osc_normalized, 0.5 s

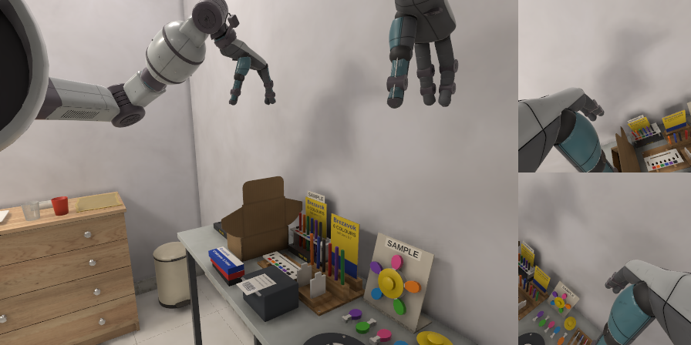R 602 -414 546, 0 0 -100, 100 0 0, 119, tips 21 -14 152, 30 130 154, 6 130 155. L 681 96 559, 0 1 -100, -100 0 0, 119, tips 22 14 152, 30 -130 154, 6 -130 154. Base. Camera 77 -639 542, 63 75 -21, 76 -65 -4

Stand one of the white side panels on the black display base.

[0.000, 0.000, 0.000, 0.000, 0.000, 0.000, -1.00, 0.000, 0.000, 0.000, 0.000, 0.000, 0.000, 0.000, 0.000, 0.000, 0.018, -0.184, -0.415, 0.047, -0.049, -0.304, -0.60, 0.001, -0.095, 0.006, -0.001, 0.093, 0.007, 0.000, 0.093, 0.000, 0.000, 0.000, 0.000]
